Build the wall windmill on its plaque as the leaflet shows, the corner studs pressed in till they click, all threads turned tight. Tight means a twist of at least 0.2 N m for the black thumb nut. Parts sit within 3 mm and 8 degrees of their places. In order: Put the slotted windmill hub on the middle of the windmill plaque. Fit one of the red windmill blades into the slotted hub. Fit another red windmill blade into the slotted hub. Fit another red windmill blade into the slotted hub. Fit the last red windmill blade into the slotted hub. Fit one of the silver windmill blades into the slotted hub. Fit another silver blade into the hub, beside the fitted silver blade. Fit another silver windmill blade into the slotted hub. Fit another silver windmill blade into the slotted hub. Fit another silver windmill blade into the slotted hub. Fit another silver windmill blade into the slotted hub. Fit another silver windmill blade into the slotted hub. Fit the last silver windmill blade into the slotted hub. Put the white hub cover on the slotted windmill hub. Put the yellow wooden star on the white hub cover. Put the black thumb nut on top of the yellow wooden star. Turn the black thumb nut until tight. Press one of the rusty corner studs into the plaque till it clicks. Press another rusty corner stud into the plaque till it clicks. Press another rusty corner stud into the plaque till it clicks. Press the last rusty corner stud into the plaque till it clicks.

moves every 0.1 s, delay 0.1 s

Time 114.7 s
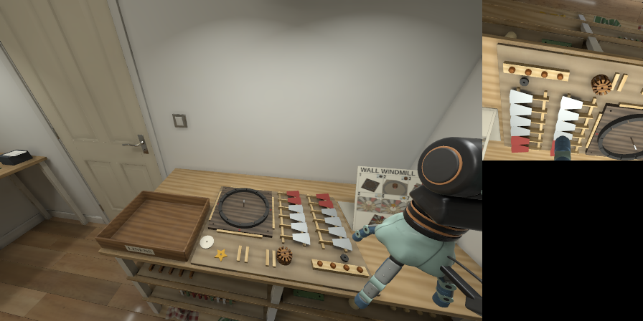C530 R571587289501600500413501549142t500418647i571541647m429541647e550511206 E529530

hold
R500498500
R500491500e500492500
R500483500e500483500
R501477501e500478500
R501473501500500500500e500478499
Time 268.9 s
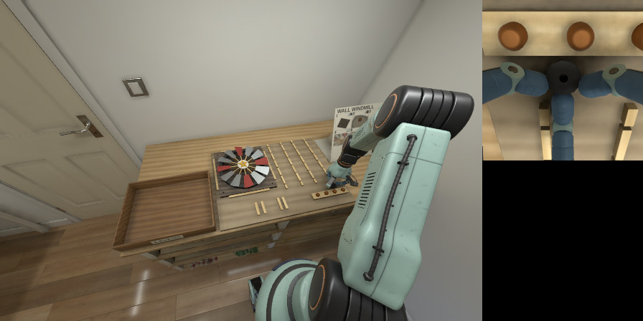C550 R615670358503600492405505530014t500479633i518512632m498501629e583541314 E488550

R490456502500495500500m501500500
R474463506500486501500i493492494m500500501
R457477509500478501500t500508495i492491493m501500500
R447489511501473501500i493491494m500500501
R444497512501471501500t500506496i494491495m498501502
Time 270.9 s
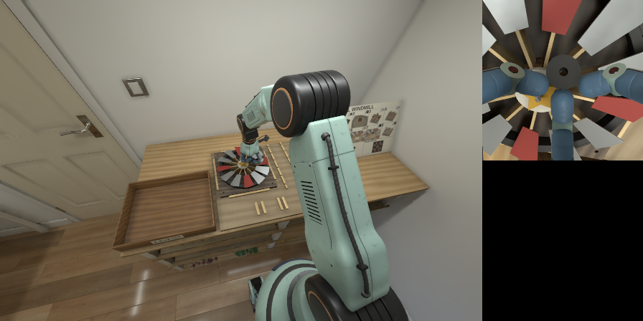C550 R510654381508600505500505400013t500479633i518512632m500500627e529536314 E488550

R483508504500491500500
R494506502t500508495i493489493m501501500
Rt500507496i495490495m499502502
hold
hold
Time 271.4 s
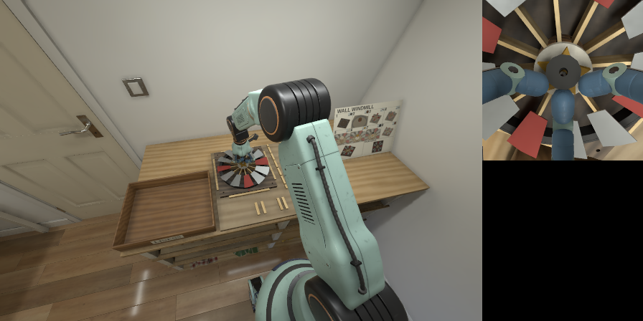C550 R503656383508600506513505401014t500479633i519512633m500501629e523540316 E488550

R500500499501501499500t500505497i496494497m498500501
R499500499502502496500
R498501499504503492500m499500500
R497502498505504489500
R497502498507505487500
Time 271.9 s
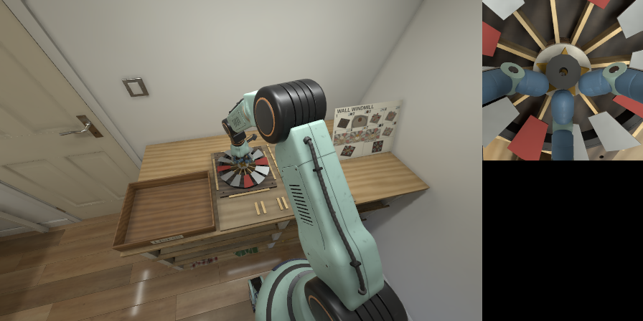C550 R502656382516598509510508401015t500479633i519512633m498501629e521540315 E488550

R496501498508505486500
R496501498508505486500
R496501498508505487500
R497502498508505487500
R497502499508504488500
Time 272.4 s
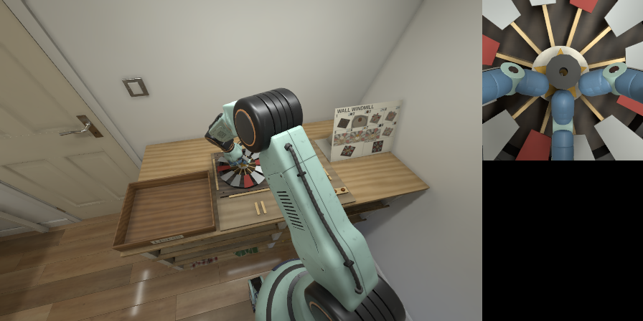C550 R501657382541589520504521402015t500479633i519512633m498501629e512544314 E488550

R497502499506503491500
R498500499504502495500
hold
R500500500501500499500
hold
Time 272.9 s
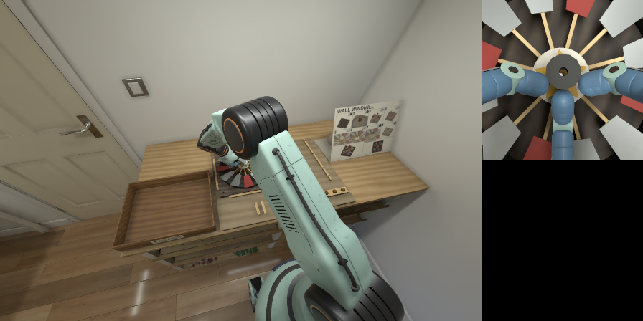C550 R500657382552582525502528404015t500479633i519512633m498501629e506548313 E488550

hold
R499501500499500499500
R498502500
R498503500
R500503500
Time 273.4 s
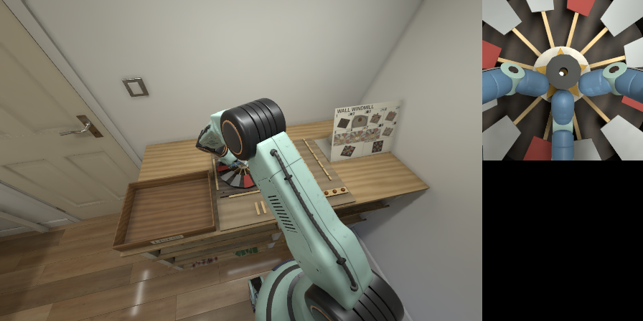C550 R500658382553581525503528404015t500479633i519512633m498501629e505549313 E488550

R500504500
R500504500
R500504500
R500504500
R500505500i495494496
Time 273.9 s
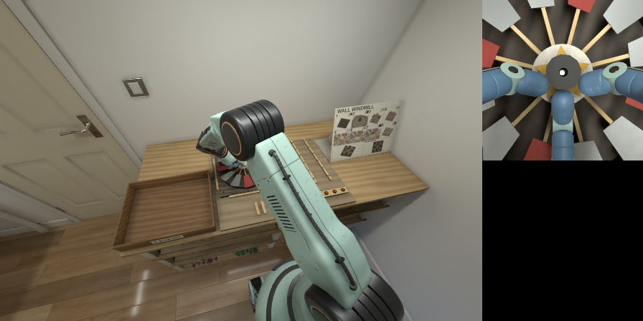C550 R500660382553581525503528404015t500479633i519512633m498501629e505550314 E488550

R500505500i494493495m501499499
Rt500504498i495497497m499500500
Rt500504498m501499499
R501501500499500500500t500505497i495497497
Ri495496497m503499498
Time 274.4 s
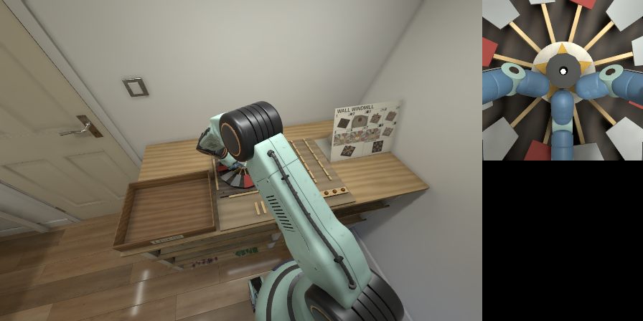C550 R500661382553581525503528404012t500480632i516510631m498501629e505551314 E488550

Rt500506497i494495496m503498497
Rt500506497
R501500499498499504500t500503498i499497498m496502501
R501500499496498507500t500495501i507501501m483510505
R502499499495497510500t500490501i513506504m475515506
R501498500493496512500t500490501i513506504m479513504
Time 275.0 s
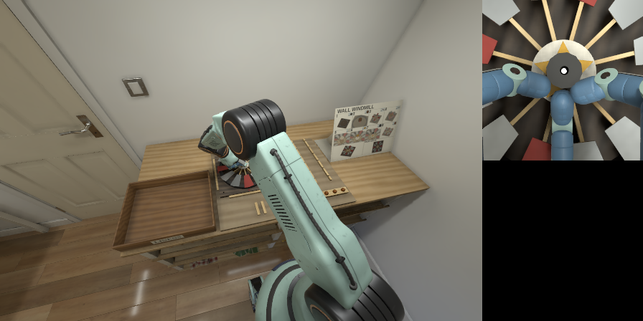C550 R500661382548584523503525403011t500480631i513509629m496502628e506550314 E488550

R500498500493496513500t500494501
R501499500493497512500t500498500
R500498500493497512500
R500499500494496512500m499500500
R501499501495496511500
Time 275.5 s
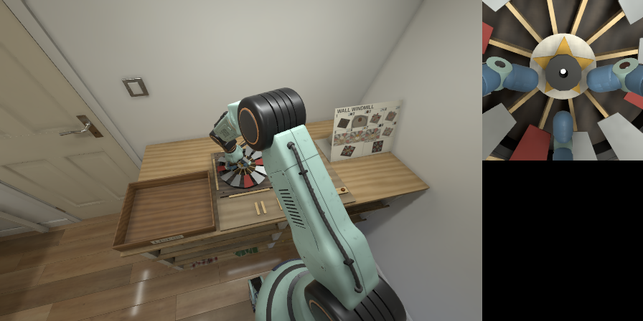C550 R499661381525596513506512401043t500470633i526515632m475515632e516543315 E488550

R500498501494497510500
R500499500494497509500
R501499500495497509500
R501500500496498508500
R502500500497499506500
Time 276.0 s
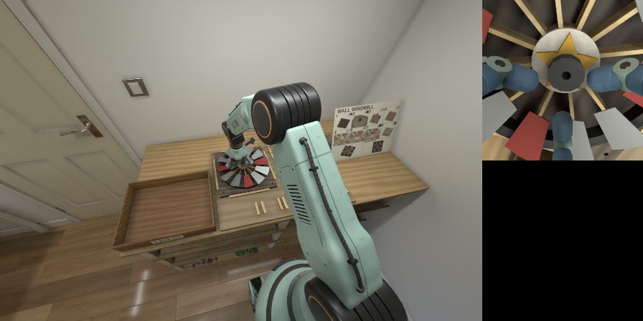C550 R499660381508600505511504401043t500470632i526515633m475515632e521542317 E488550

R502499501497499505500
R503499502498499504500
R505500503
R506500503
R506500503
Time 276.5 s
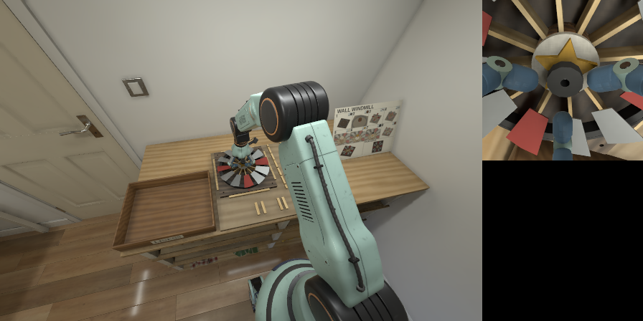C550 R500660382500600501512501401043t500470632i526515633m475515632e524542318 E488550

R506500503
R505500503
R504500502
hold
hold
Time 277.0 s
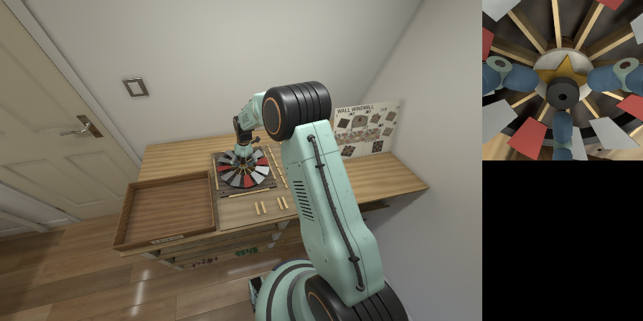C550 R503660383500600501512501401043t500470632i526515633m475515632e526542319 E488550

hold
Rt500506500i496498500m504498500
hold
Rt500505500i496498500m504498500
Rt500503500i496497500m504497500
Rt500503500i496497500m504497500
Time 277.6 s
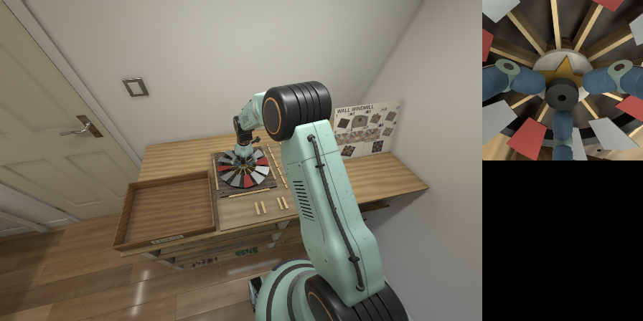C550 R503660383500600501512501401034t500476632i522513633m479513632e526542319 E488550

Ri496497500m504497500
Rt500503500i496498500m504498500
Rt500503500i496498500m504498500
Rt500503500i495498500m504498500
Rt500500499i498499498m502499498
Rt500503497i494497495m506497495
Rt500506496i490494493m510495493
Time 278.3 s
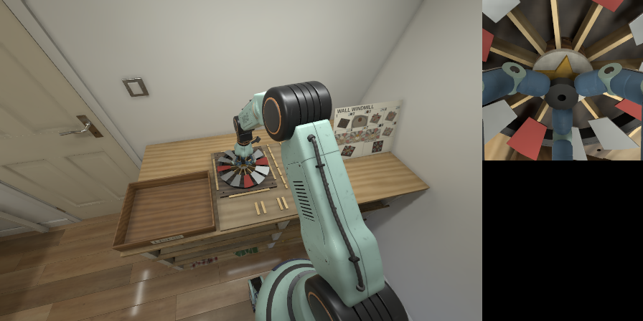C550 R503660383500600501512501401023t500480633i517510633m484509633e526542319 E488550

Rt500507496i490494493m510494493
hold
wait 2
R500499500500506500500
R500499500500516500500
R500500500500530500500
